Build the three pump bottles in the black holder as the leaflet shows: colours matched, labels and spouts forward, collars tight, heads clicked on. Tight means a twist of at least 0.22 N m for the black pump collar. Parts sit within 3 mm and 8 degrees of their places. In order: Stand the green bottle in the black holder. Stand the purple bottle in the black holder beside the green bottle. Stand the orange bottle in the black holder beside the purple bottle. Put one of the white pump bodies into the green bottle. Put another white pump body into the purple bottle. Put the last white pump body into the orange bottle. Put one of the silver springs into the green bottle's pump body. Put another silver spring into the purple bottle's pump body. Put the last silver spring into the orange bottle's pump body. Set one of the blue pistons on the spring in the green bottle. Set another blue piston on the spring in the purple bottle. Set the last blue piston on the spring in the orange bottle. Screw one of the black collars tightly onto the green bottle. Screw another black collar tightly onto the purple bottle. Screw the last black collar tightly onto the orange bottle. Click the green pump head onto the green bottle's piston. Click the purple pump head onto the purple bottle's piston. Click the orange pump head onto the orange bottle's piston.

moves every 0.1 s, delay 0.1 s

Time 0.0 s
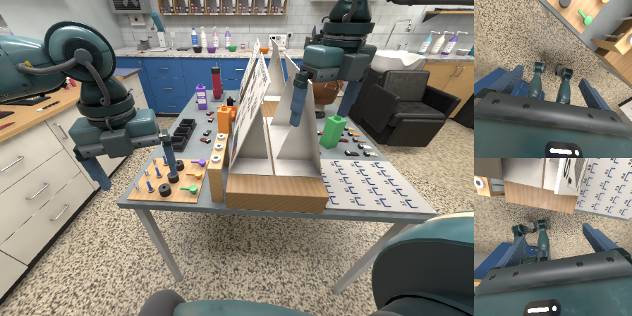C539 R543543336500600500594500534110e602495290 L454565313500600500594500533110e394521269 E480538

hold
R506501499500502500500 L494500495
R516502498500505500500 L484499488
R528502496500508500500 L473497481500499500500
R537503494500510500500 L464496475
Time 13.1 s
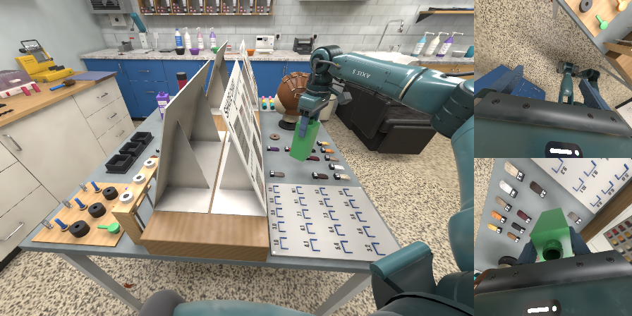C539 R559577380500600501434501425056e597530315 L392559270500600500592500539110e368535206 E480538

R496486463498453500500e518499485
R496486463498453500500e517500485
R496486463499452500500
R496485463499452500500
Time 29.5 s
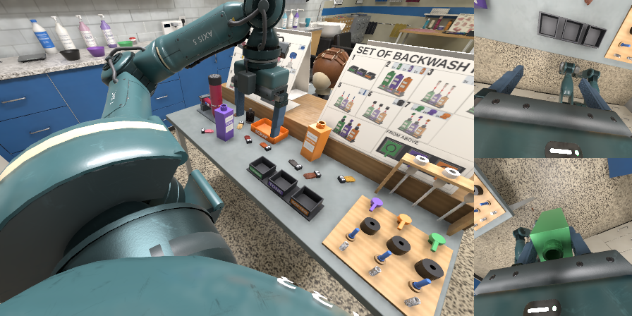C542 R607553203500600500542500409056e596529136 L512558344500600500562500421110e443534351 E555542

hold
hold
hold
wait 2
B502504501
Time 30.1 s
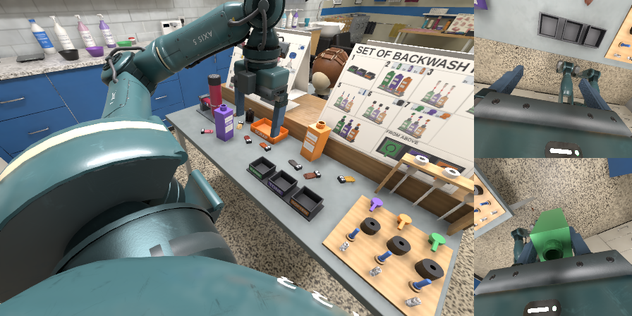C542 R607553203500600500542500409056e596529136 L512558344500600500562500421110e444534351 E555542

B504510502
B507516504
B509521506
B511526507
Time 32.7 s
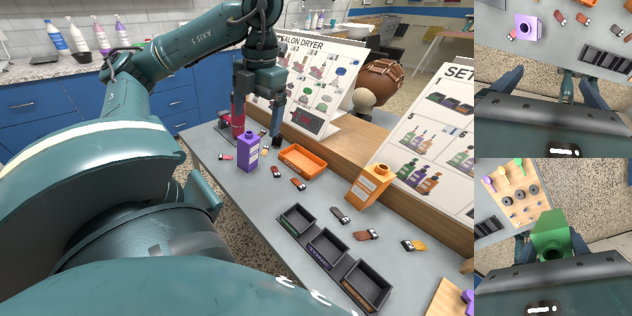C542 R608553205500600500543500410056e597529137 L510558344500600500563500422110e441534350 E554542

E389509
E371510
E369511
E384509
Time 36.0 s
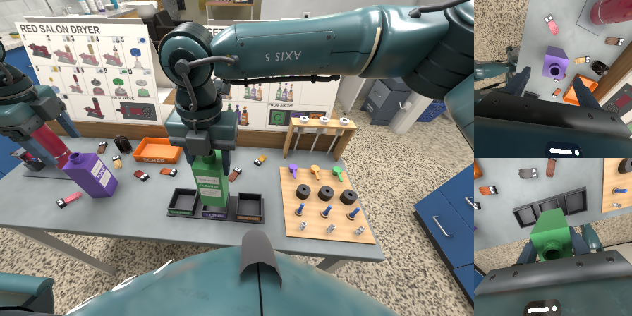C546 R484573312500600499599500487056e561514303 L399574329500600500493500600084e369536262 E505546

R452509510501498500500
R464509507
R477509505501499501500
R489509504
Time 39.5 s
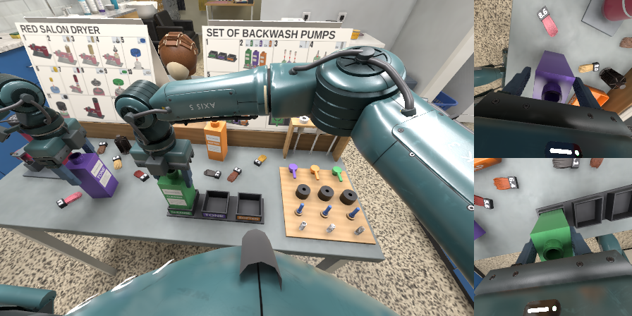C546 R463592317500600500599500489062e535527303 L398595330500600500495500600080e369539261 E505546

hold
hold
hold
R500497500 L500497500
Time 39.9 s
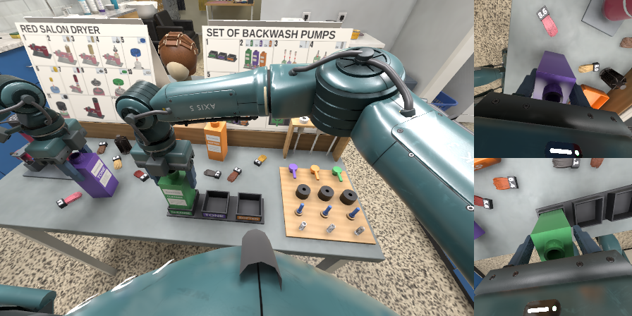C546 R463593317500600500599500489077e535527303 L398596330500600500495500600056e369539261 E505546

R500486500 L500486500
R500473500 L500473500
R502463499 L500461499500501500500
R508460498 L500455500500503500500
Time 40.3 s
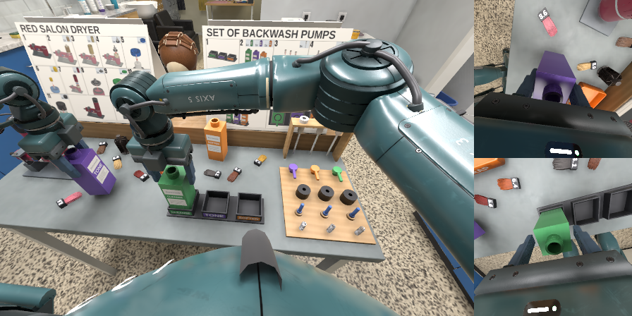C546 R463587317500600500599500489077e536524303 L398590330500600500495500600055e369539261 E505546

R525470496 L500450500500509500500
R543483494 L501447500500514500500e504489510
R552491493 L502446500499515500500e505486512
R553493492500501499500 L502447500499516500500e506485514
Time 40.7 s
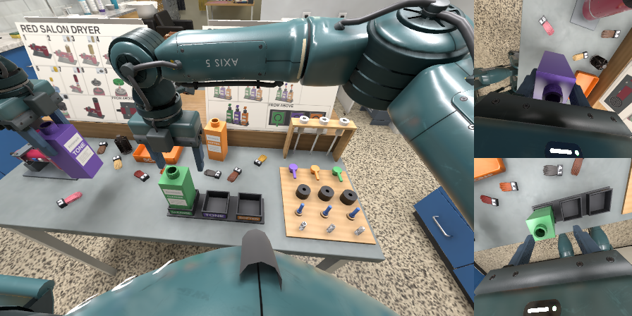C546 R473574315500600500599500490077e547517303 L398569330500600501507499600055e370536263 E505546

R547494493499501499500 L506455499500515500500e506482511
R540494494 L512463498500514501500e506475507
R537495494 L517468497500514501500e506471503
R543494493 L529474495500516500500e508475507
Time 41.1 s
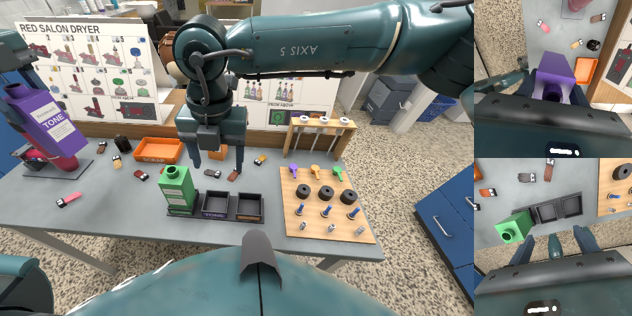C546 R493571313500600500599500489077e567513303 L401549330500600500529500596055e372527268 E505546

R550492492500501500500 L542480493500518500500e510481512
R553492492e551497481 L551489492500518500500e511485515
R554492492499501500500e550499477 L554495492500517500500e512486516
R554492492e548502474 L554499491500516499500e514486518
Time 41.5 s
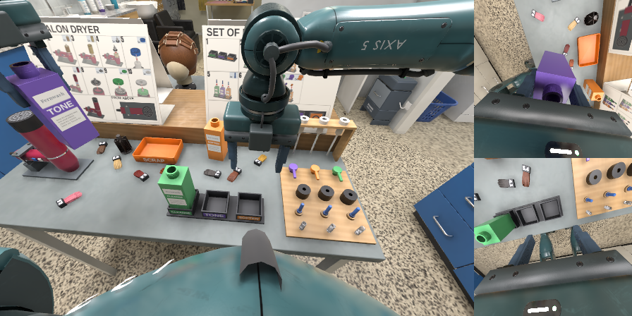C546 R513568309499600501599501488077e587512297 L417540327499600500552500585055e376518273 E505546

R553492492e547505471 L554501491500516499500e517485519
R554492492e545506468 L555501491500516499500e520484521
R554492492499501499500e542508464 L555500491500516499500e523483523
R554492492e539510462 L555500492500516499500e527483524
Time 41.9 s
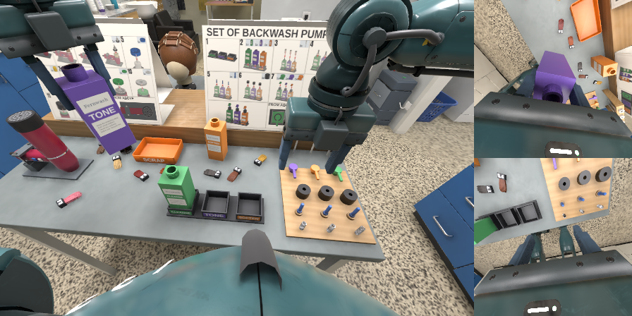C546 R536564306499600501599501488077e608514284 L440540323499600500571500570055e383511281 E505546

R554492492e536512459 L555500492500516500500e530484524
R553492492e532513458 L554500491500516500500e533484524
R553492492500501500500e528514457 L554502491500516500500e535486523
R553492493 L552508492500518499500e536491523
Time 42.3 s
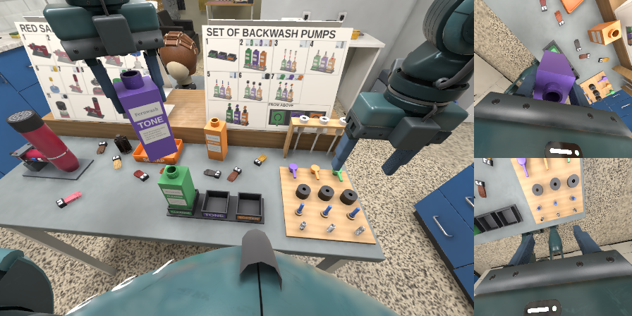C546 R559561302500600500599500487077e623519266 L463540319499600500586501551055e396504291 E505546

R554492493 L548517492500520499500e534498522
R553492493 L537531494500520499500e525507520
R550492493 L525544497500520500500e516515518
R539494495499501499500 L512552499500519500500e506522515
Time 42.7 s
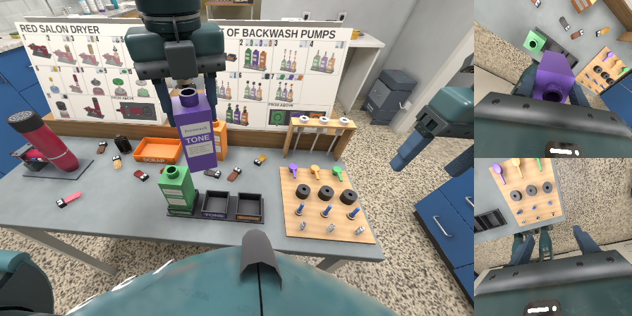C546 R582558299499600501599501486077e632526248 L483548315500600500597500525055e410503301 E505546

R528496497 L504553500500517500500e500524512
R514497499 L499550501500515499500
R505499500 L499544500500512500500
L500532500500508500500
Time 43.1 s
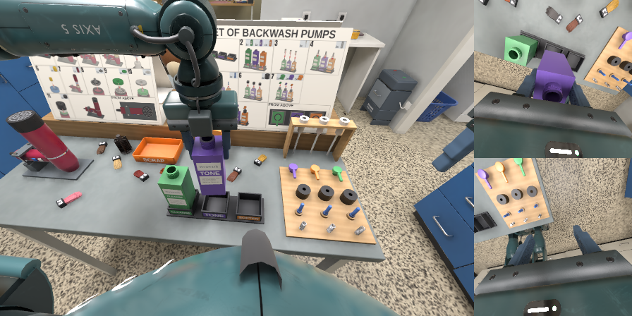C546 R594556297499600500599501485077e634529240 L487570315500600500600500500055e412512306 E505546

L500519500500504500500
L500512500500502500500
L499509500
L500506500
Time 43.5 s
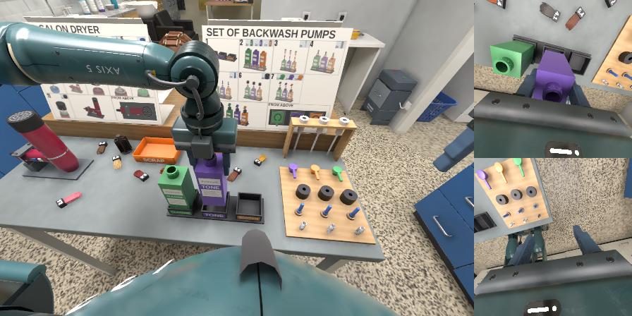C546 R595556297500600500599500485077e634529240 L487580315500600500600500491055e412518308 E505546

hold
hold
L500499500
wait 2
L499506500
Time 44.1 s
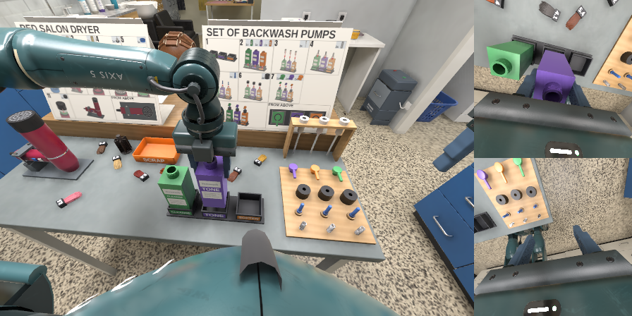C546 R594556297500600500599500485077e634529240 L487582315500600500600500491055e412519308 E505546

L498513500
L498518500
L499519500
L500517500
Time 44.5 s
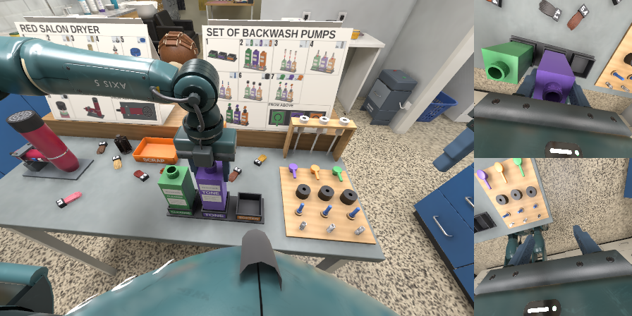C546 R594556297500600500599500485077e634529241 L486586315500600500600500491055e412521309 E505546

L500514500e503504502
L500511500e502501501
L500507500
L500504500
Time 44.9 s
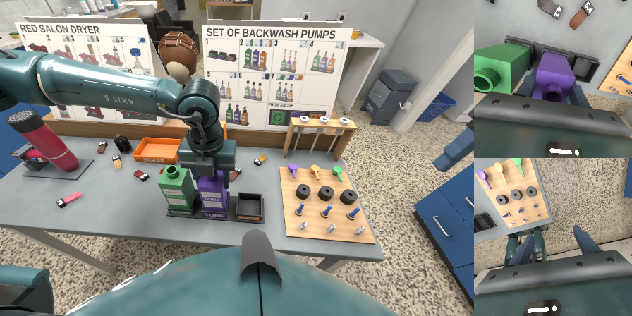C546 R594556297500600500599500485077e634529241 L486593315500600500600500491055e412523310 E505546

hold
hold
L500500500
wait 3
L500500500500500500521
hold
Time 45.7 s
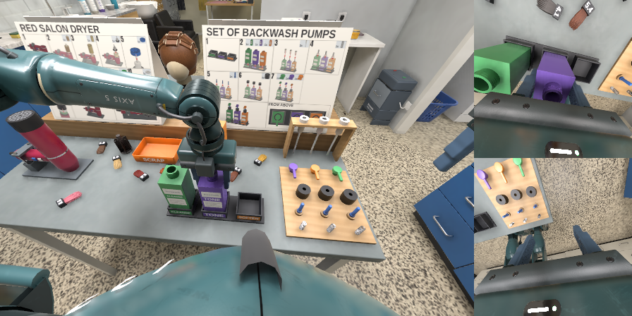C546 R594556297500600500599500485077e634529241 L486593315500600500600500491055e412523310 E505546

hold
hold
hold
L500490500
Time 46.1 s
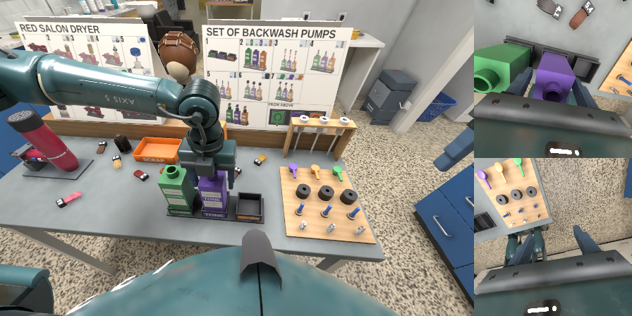C546 R594556297500600500599500485077e634529241 L486593315500600500600500491076e412523310 E505546

L500478500500500500508
L500467502
L500461506
L499470523500502500500
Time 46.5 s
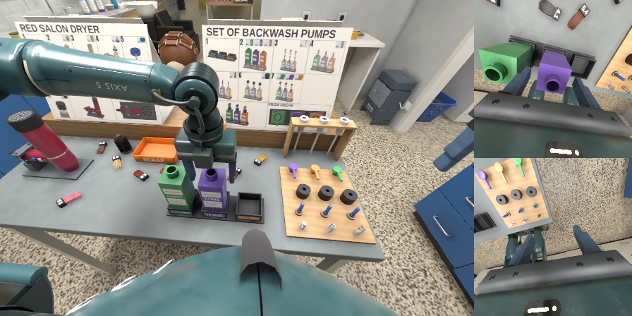C546 R594556297500600500599500485077e634529241 L486586315500600500600500491083e412520309 E505546

L497487542500504500500e504498501
L496498553500505500500e509503505
L496500555500505500500
L496501555500505500500
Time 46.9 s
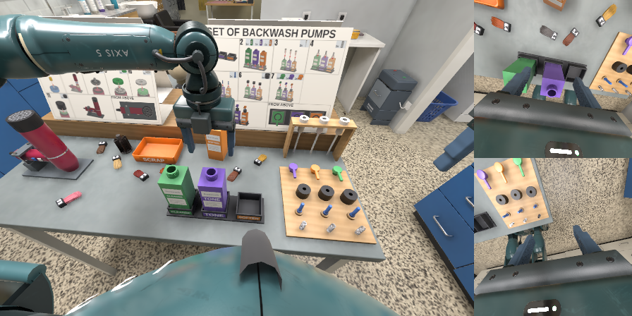C546 R594556297500600500599500485077e634529240 L485576331500600500599500487084e413518309 E505546

L496502556501505500500
L496503555501505501500
L497504554501505501500
L498504544501504500500
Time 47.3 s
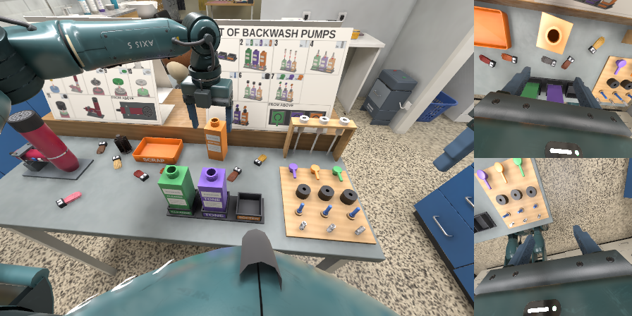C546 R594556297500600500599500485077e634529241 L484577354500600499598500479084e421521313 E505546

L498504532501503500500
L498503517
hold
L500501501
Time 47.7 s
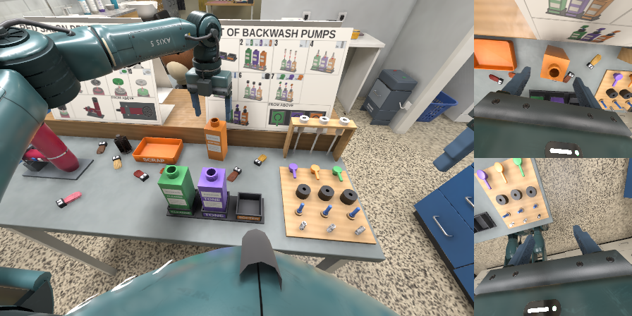C546 R594556297500600500599500485077e634529240 L483578368500600499597500475084e429524315 E505546

hold
hold
L500500500
L501502501500501500500
L503510501500502500500
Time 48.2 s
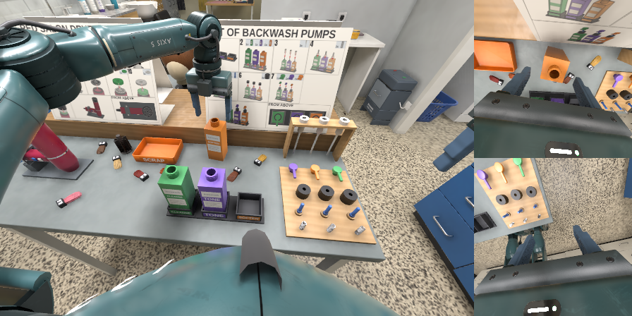C546 R594556297500600500599500485077e634529241 L483578368500600500597500475084e429524315 E505546

L504517501500502500500
L502520501
L501520500
L500521500
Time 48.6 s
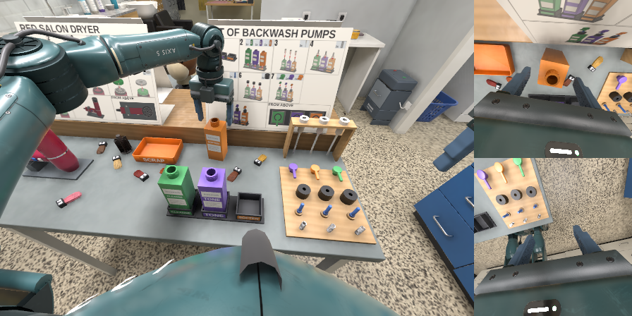C546 R594556297500600500599500485077e634529241 L484584369500600500596500473084e430527316 E505546

L500520500e500506501
L500518500
L500514500
L500509500
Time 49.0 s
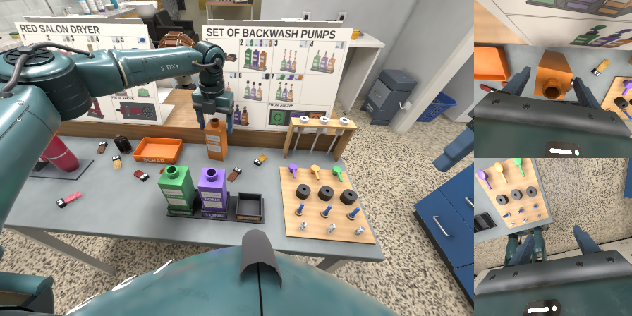C546 R594556297500600500599500485077e634529240 L484593369500600500596500473084e430531317 E505546

L500504500
L500502500
hold
hold
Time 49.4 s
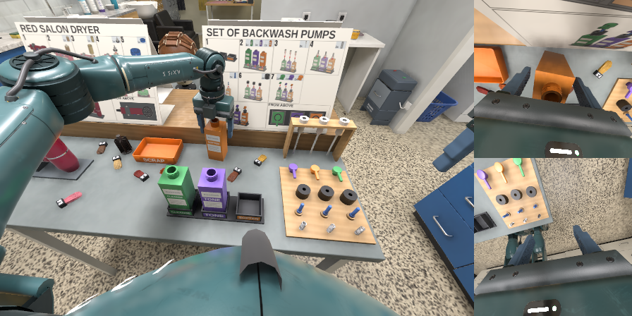C546 R594556297500600500599500485077e634530240 L484595369500600500596500473084e430532317 E505546

L500500500500501500461
hold
L500500500500500500500
hold
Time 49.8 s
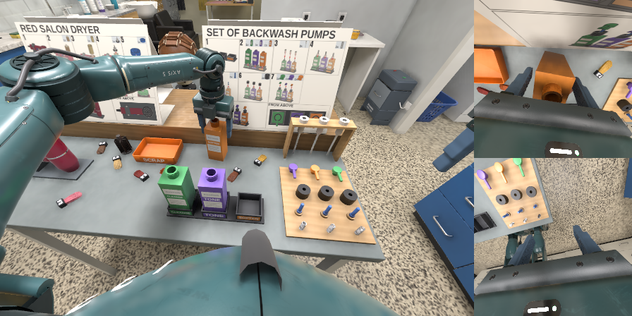C546 R594556297500600500599500485077e634529240 L484595369500600500596500472073e430532317 E505546

hold
hold
L500495500
L500483500
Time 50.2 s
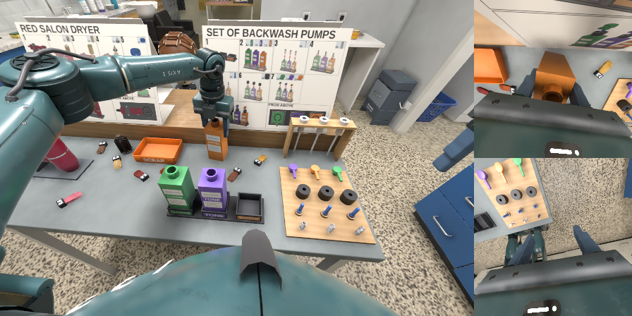C546 R594556297500600500599500485077e634529240 L484595369500600500596500472056e430532317 E505546

L500471500
L500462499
L501457497500499500500
L503452494500498500500
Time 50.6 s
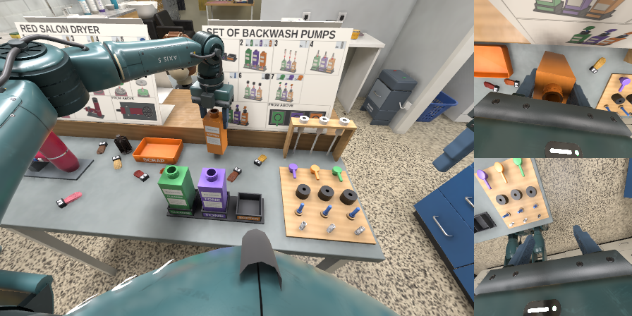C546 R594556297500600500599500485077e634529240 L484585369500600500596500472055e430527316 E505546

L505450491500498500500
L506451488500498500500
L508454483500497500500
L512461473499497500500e500477492
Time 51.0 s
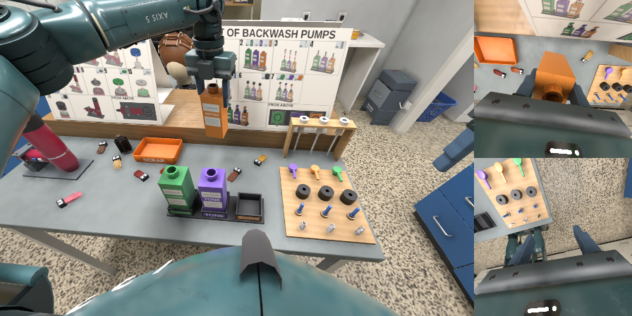C546 R594556297500600500599500485077e634529240 L486564365500600501597500475055e431517314 E505546

L516471464499497500500e498479492
L519483458500497500500
L521492455500497500500
L522498453499497500500
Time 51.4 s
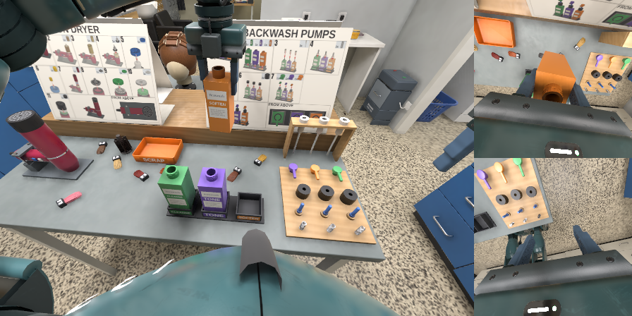C546 R594556297500600500599500485077e634529241 L492551351500600501598500480055e430509311 E505546

L522501453499497500500
L522504453
L521510455500497499500e505494498
L519521459500497499500e506497500
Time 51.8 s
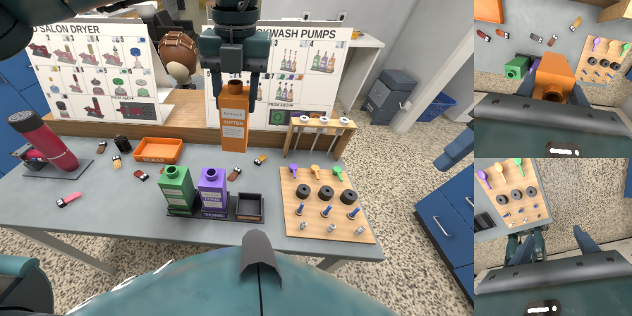C546 R594556297500600500599500485077e634529241 L501551331500600500599501483055e430506309 E505546

L515532466499497500500
L511542476499497500500
L507546486499497500500
L505544490499498500500
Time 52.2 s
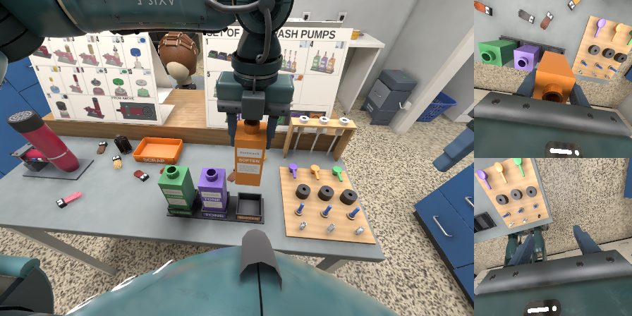C546 R594556297500600500599500485077e634529241 L508564316500600501599500488055e433507311 E505546

L503535493500498500500
L502523496
L501514499e501503501
L500510500
